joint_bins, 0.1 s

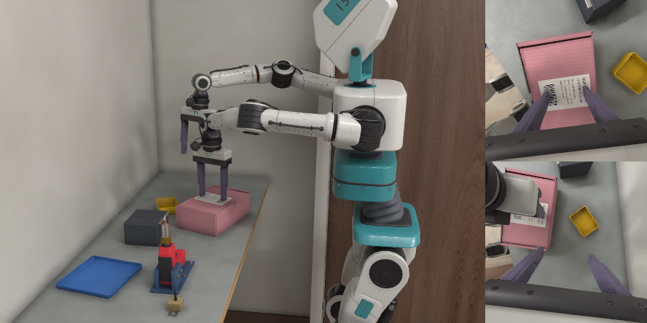R joints 107 6 -123 41 128 -78 134, 640 -104 202, 7 10 -99, 96 -28 4, 100. L joints 96 5 -111 62 105 -75 -52, 545 23 93, 0 0 -100, 96 -29 0, 75. Torso joints 374. Base. Camera 75 1701 757, 20 -93 -30, -98 -21 0

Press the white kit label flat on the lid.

127 128 128 127 128 128 127 198 127 128 128 127 128 128 127 150 128 128 128 128
